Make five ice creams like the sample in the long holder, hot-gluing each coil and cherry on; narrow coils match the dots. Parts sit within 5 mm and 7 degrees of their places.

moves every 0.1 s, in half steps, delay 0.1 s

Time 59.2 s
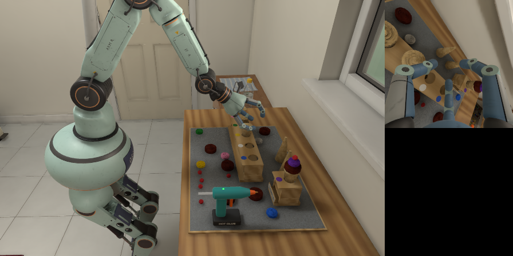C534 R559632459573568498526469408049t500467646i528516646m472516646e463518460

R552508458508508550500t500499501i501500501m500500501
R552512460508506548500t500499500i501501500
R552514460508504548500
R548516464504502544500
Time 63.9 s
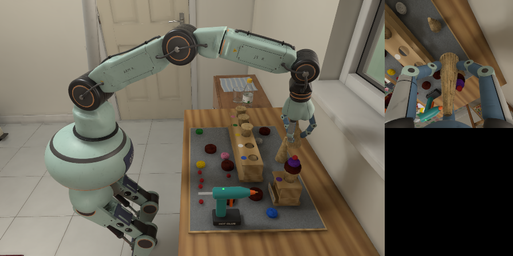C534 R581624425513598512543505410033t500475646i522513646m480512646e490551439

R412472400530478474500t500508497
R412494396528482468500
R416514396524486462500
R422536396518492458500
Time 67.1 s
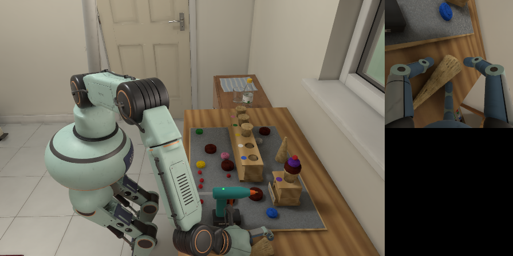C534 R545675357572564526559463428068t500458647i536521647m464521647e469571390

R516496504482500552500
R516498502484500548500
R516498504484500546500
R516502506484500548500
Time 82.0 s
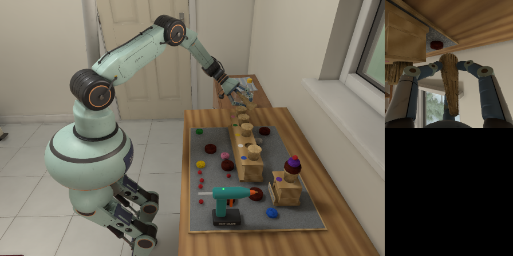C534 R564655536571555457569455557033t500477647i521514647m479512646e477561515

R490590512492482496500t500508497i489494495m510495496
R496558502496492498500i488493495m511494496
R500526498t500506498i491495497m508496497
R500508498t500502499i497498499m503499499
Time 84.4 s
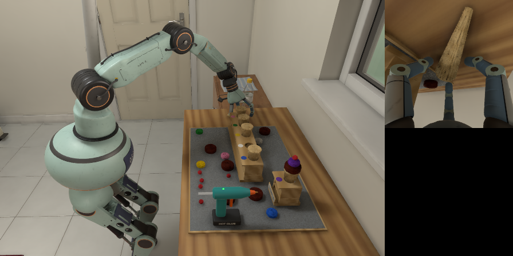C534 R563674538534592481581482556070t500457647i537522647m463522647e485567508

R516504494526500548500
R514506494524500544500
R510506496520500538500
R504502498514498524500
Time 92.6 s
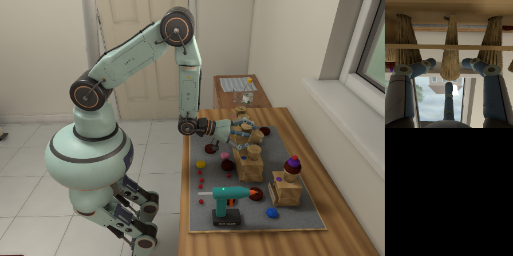C534 R553647455597526499513453587060t500463646i532519647m466520644e488545456

hold
R494496502
R486492502
R474486500
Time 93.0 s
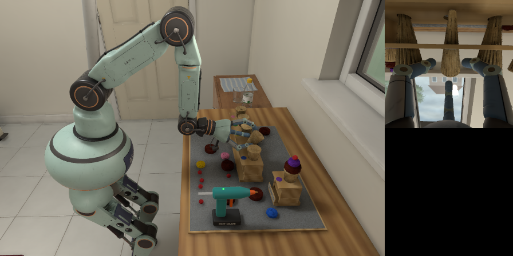C534 R553647456597526499513453587059t500463646i532519647m467519646e488544457

R464478496500498502500t500496500i504502500m497502500
R458470484504494514500
R456468472510492530500m497502500
R458474456506488542500
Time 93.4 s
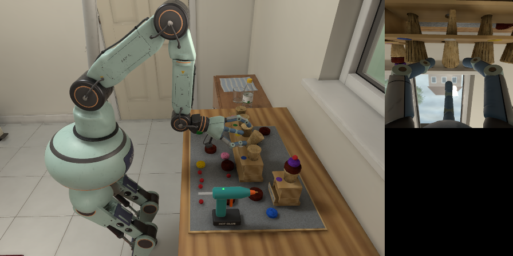C534 R546643454595530502514453587064t500460646i534520647m466520646e483537454

R462486446498486548500
R468494444488486552500
R474498444478486556500
R478500442470496556500
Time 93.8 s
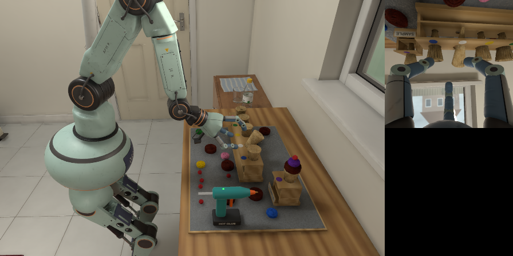C534 R537640444579561509521460589066t500459646i536521647m464521646e463519448

R480502444468510554500
R482504450470522552500
R484506452468530550500
R484508456462528550500
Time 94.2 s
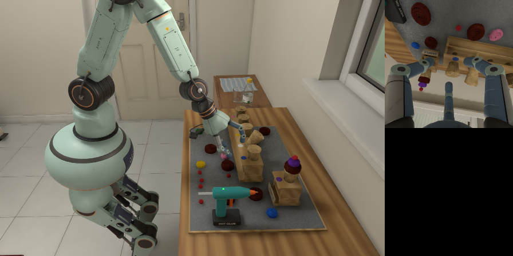C534 R531641431548587489536492593066t500459646i536521647m464521646e455514451

R486510458454522550500
R488512462446510548500
R490514464440498546500
R490516466436490542500
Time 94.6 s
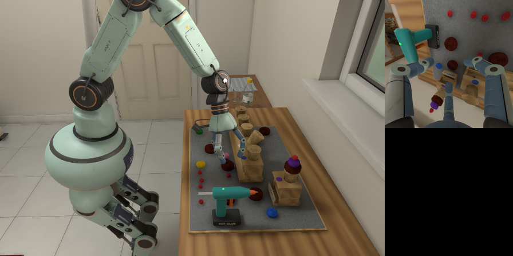C534 R526643419511588454545537581067t500459646i536521647m464521646e465520455

R490518466432488538500
R490520466432486534500
R490522464430486534500
R490526460430484530500
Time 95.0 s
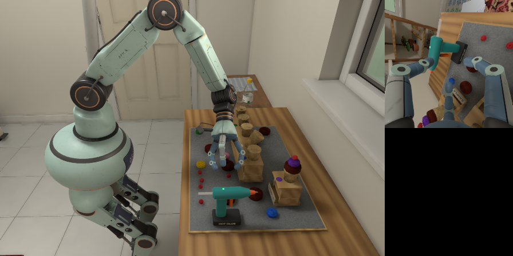C534 R524645410495556417522581554067t500459646i536521647m464521646e482535460

R490530460434484526500
R492526470450488518500
R494520480468492510500
R496512492484496504500
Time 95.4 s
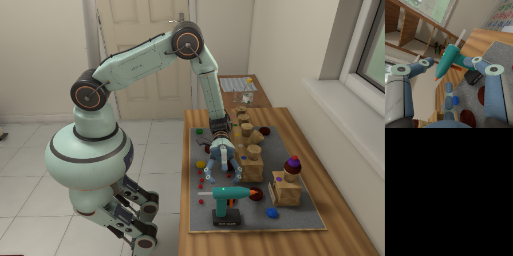C534 R522648401498512401502599512067t500459646i536521647m464521646e496558462

hold
hold
hold
R498502500
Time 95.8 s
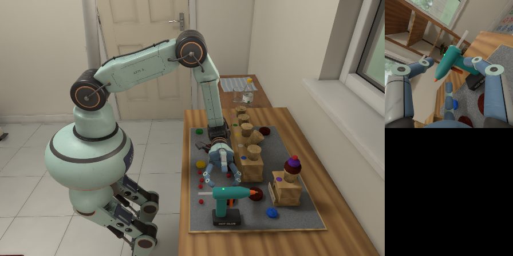C534 R522649400500505400500600505067t500459646i536521647m464521646e498563461

hold
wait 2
R500504488
R498508474
R498512454
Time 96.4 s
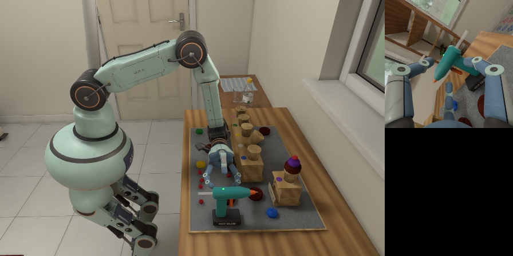C534 R522650398500505400500600505067t500459646i536521647m464521646e498563460

R498514440
R498510450
R498504472t500504500i496497500m504498500
R500500488
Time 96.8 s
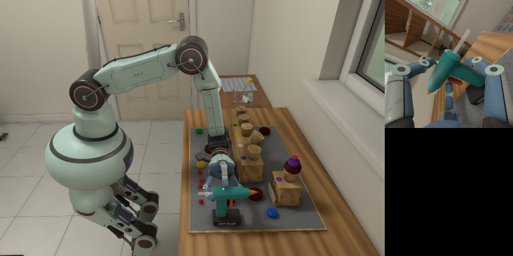C534 R521652387499505400500600505066t500459646i536521647m464521646e499566453

Rt500505500i495497500m504498500
Rt500505500i495497500m504497500
Rt500504500i499500500m499500500
Rt500504500m499500500
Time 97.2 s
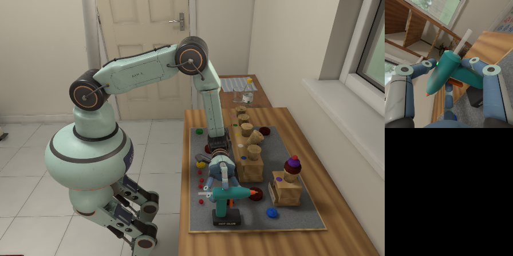C534 R521652386500505400500600505057t500465646i532518647m467519647e498566452

Rt500502499i495497498m504498499
Rt500504499i490494497m509495498
R500500500t500504499
R500492502i492496498
R500480506500500502500m507497498
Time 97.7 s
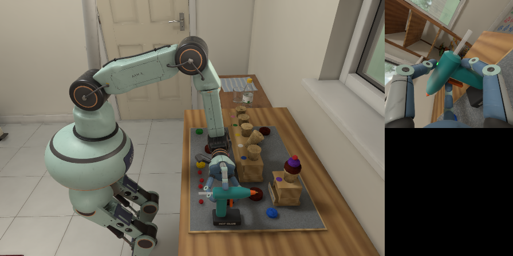C534 R521652386500505400500600505054t500466646i531517646m468518646e498566452

R504456524500496506500i492496498
R508438550500490510500
R510436584500484516500
R512444606498478522500
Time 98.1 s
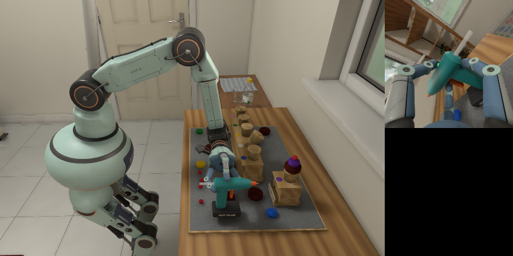C534 R522644392503505400496600505053t500468646i531518646m468518646e495557456

R517452616496476524500
R517458620494476526500
R517462622494476528500
R517466620492476526500m508497498
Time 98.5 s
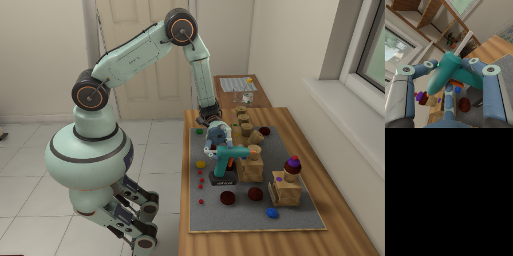C534 R526633417520505402477597500053t500468646i530518646m468518646e489547472

R519470622490476524500
R519472622490476522500
R519474624490478520500
R517478624490480518500i493495498
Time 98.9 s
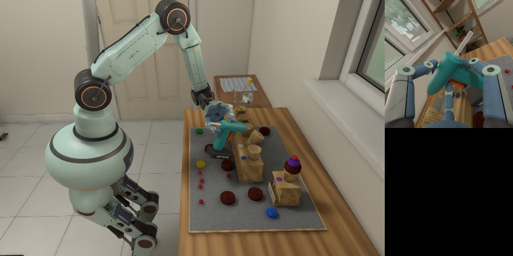C534 R529626444537504407460591488053t500468646i530518646m468518646e482542486

R519484622492480516500
R519486626492480514500
R519492626494482512500
R519504622496484510500
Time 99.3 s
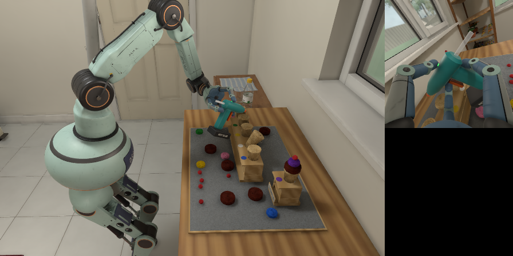C534 R533622472550504413452584476053t500468646i530518646m468518646e475542499

R516524608494488508500
R514542590494490508500
R508544552496494506500m508498498
R502532518498498504500
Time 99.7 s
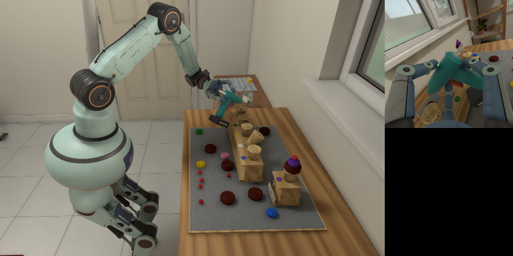C534 R537626496557504418449580468053t500468646i530518646m468518646e473550511

R500516502
Rm509498498
hold
Ri494494498
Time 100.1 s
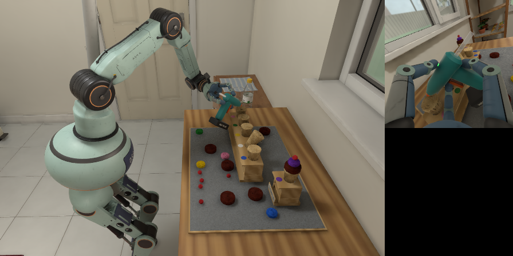C534 R537631499558505419448579467053t500468646i530518646m468518646e474554514

hold
hold
R498500500t500508497i487492496m515494496
R496502500t500514495i479487492m523489492
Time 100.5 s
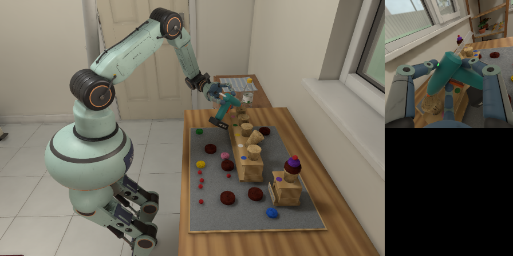C534 R537631499558505419448579467053t500468646i530517646m469518646e474554514

R496502500498500500500t500517494i475485490m526488490
Rt500516494i476485489m524488490
Rm522489491
Ri478484490m521489491
Rt500513495i481486491m518490492
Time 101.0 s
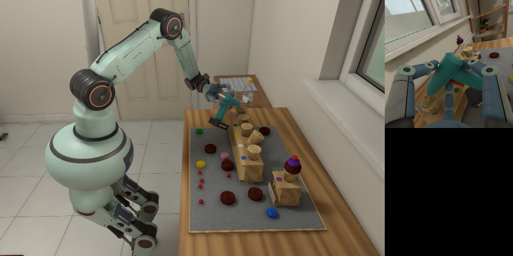C534 R536631499558504419448579467047t500470645i528517646m473517646e474554514

Rt500510497i486488494m514493495
Rt500507498i489490496m510495497
R500498500t500505499i492491497m508496498
R500494500t500504499i493493498m508497498
R500488500t500503499i493494498m508497498
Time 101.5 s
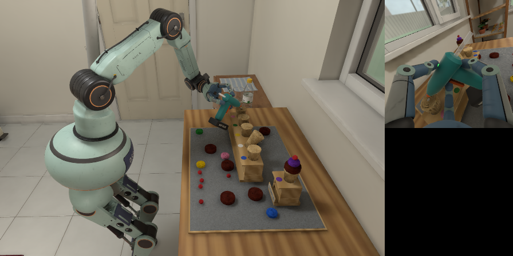C534 R536631499558504419448579467050t500469646i529517646m470517646e474554514

R500484498i494495498m507498498
R500484486t500503499m506498498
R500488468t500502499i494496498
R500496438498500500500i495496498
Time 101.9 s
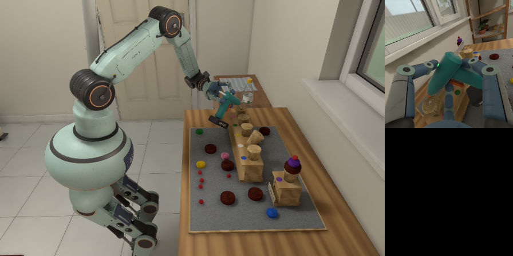C534 R536628498558504419448579467052t500468646i530517647m469518646e473552513

R498506416496500502500m507498499
R498512428
R500514458498502502500t500501500i495496499
R500508484
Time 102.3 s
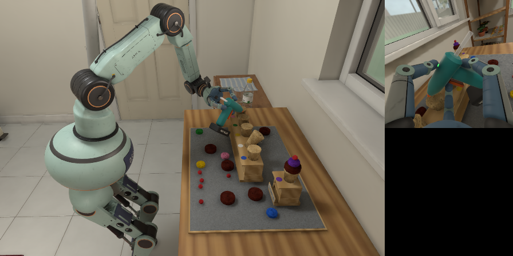C534 R536629483558503419448578465053t500468645i530517646m468518647e476549506

Rm507498498
hold
hold
R500500500
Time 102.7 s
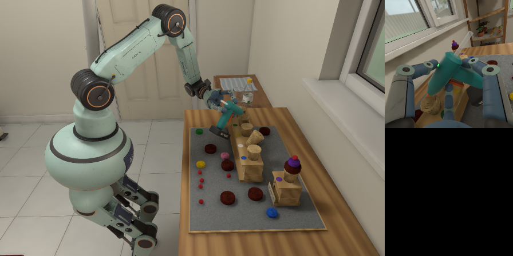C534 R536630481558503418447577465053t500468646i530517647m468518646e477550505

hold
Ri495497499
hold
Rt500503499i492494497m509497498
Rt500509497i484490494m518492494
